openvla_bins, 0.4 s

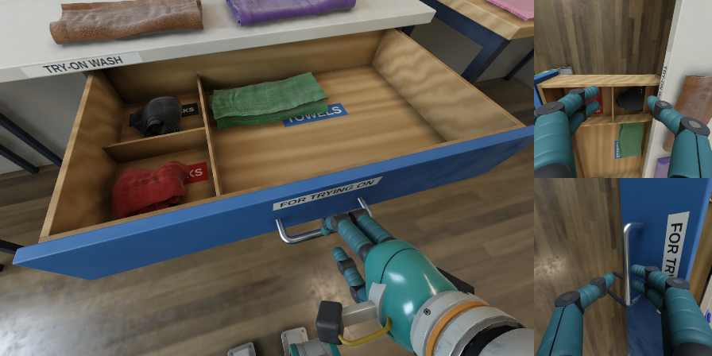R 98 88 293, -18 -11 98, -20 -97 -15, 22, tips 0 -20 146, 12 19 147, -12 19 147. L -338 -166 224, -4 42 91, -24 -88 40, 65, tips 0 42 145, 12 -41 147, -12 -41 146. Base. Head -14 57. Camera 1029, 0 -54 -84

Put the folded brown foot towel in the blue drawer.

131 129 127 128 134 136 44 128 128 128 128 128 128 128 128 128 128 128 128 128 128 128 134 128 128 128 128 128 128 128 128 128 128 128 128 128 128
